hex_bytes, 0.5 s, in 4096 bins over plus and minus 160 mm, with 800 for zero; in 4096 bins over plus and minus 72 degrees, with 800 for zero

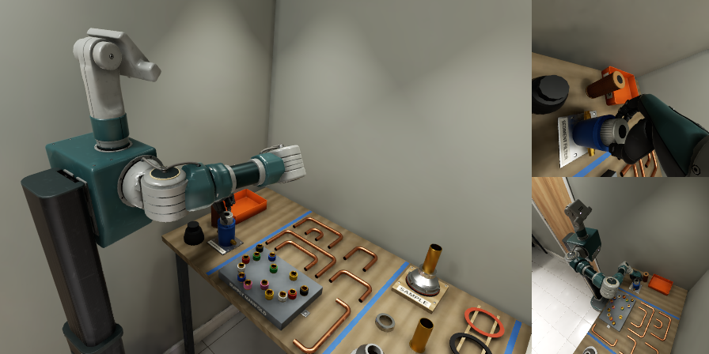R -118 741 1066, 32 95 -1, 2 1 100, 41, tips 12 15 124, 23 71 125, 5 71 125, -10 43 55, -22 42 51. Base. Camera 1711, 2 47 88, 100 -5 0

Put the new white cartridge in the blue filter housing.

7B5814743800800800B94800800800800800800800800800800800800800800800800800800
